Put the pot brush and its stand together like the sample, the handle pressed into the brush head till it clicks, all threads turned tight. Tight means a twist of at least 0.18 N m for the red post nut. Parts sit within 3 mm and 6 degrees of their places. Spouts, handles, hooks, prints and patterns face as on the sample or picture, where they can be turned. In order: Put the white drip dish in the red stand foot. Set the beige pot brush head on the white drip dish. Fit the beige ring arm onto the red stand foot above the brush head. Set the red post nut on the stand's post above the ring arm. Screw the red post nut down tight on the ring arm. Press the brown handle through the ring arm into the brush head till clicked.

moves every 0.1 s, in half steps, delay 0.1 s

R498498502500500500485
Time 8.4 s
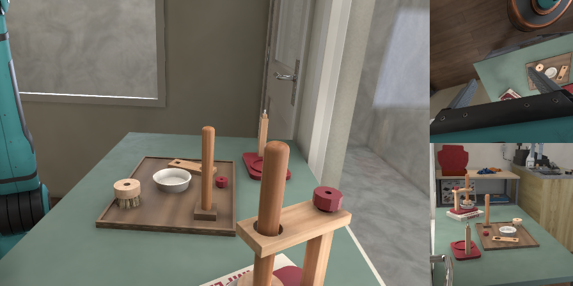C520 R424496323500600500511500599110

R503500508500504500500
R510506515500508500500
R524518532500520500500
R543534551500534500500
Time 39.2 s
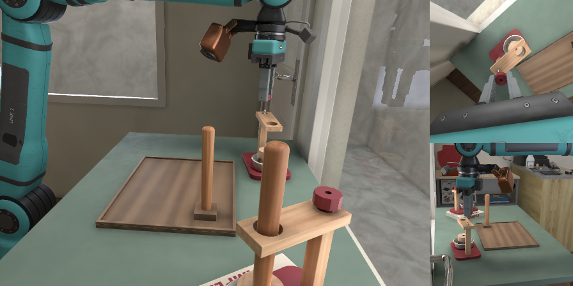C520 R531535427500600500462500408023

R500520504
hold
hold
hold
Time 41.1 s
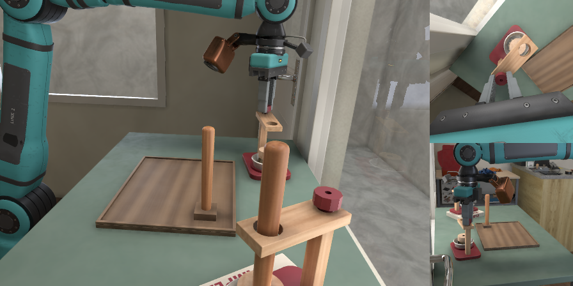C520 R531542428500600500438500421023

R497500500500652500500
R498500499500652500500
R498500499500652500500
R498500500500652500500
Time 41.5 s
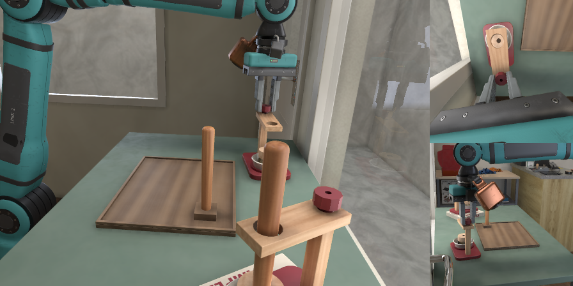C520 R531542428500600500400500491023

R498500500500644500500
R497500499500606500500
R497500499500560500510
R497500500500524500509
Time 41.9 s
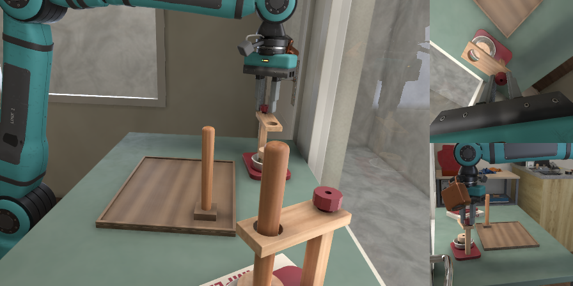C520 R531542428500600500423500564023

hold
hold
R497498500500492500500
R497498500500454500500
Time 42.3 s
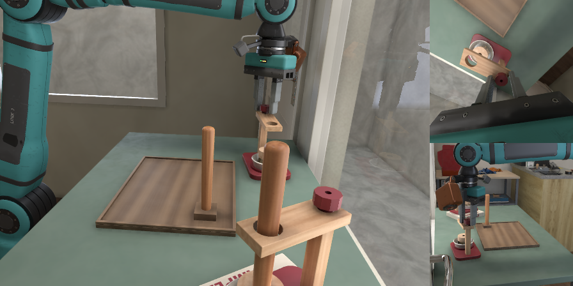C520 R531542428500600500430500571033

R497498500500410500500
R497496500500372500500
R498496501500356500500
R498496501500350500500
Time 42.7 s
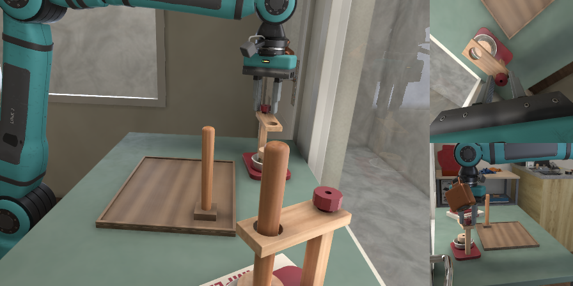C520 R531542428500600500409500541032

R498498500500350500500
R498498500500350500500
R498498500500350500500
R498498499500350500500
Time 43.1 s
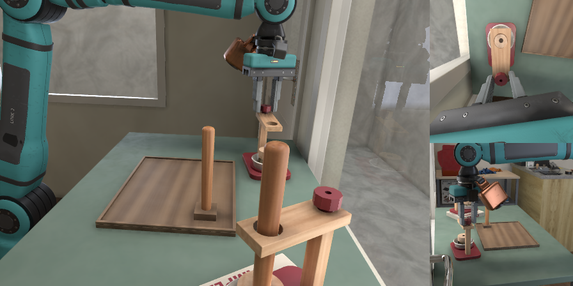C520 R531542428500600500408500462032

R498498499500358500500
R499498501500396500500
R498498501498440501500
hold
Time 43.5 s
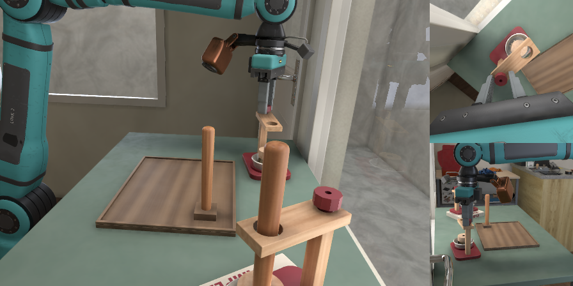C520 R531542428500600501460501408032

R498498501497494499489
hold
hold
R498496501500500500500
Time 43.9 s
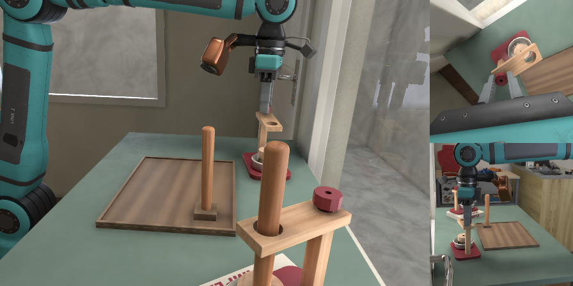C520 R531542428500600500470500405025

R498496501500508500494
R498496501500546500500
R498496501500590500500
R498496501500626500500
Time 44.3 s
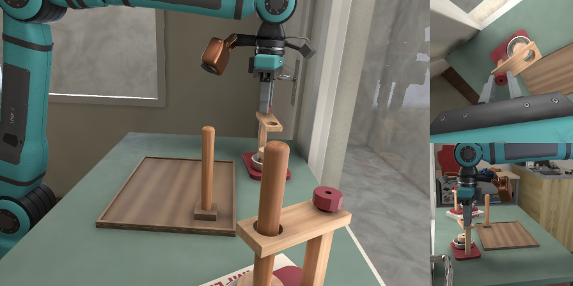C520 R531542428500600500460500408025

R497496499502644499500
R497496500502648499500
R497496500500650500500
R498496499500650500500
